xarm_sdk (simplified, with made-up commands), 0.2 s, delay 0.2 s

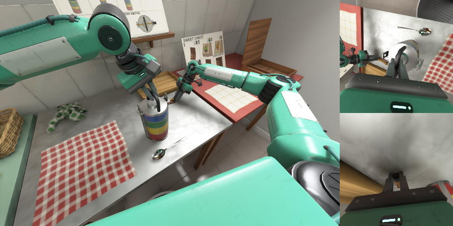R 658 -235 18, -4 50 -86, -100 -8 0, 17. L 452 -66 235, 10 -33 -94, -29 89 -34, 11. Base. Camera 132 -25 483, 65 -21 -73, -30 -95 0
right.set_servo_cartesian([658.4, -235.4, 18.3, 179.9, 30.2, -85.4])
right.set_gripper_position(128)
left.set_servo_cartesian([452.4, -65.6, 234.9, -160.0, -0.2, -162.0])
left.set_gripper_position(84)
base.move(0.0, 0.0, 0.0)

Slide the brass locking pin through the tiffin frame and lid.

right.set_servo_cartesian([651.6, -238.8, 46.3, 180.1, 29.9, -84.8])
right.set_gripper_position(0)
left.set_servo_cartesian([452.7, -65.3, 236.8, -160.0, -0.2, -162.0])
left.set_gripper_position(270)
base.move(-0.2, -0.1, 0.0)
